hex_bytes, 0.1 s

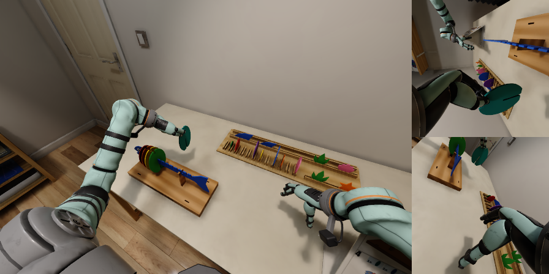R 238 481 206, 0 100 0, -35 0 94, 81, tips 13 -11 103, 18 88 105, 3 89 106. L -125 412 481, 39 74 55, -84 4 54, 0, tips 13 -33 104, 17 -46 106, 3 -45 106. Base. Head 30 37. Camera 1394, -4 67 74, 100 5 0

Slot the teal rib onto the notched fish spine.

80080080080080080000080080080080080080080080080086B87C711800800800FFF800800800800800800800800800800800800800800
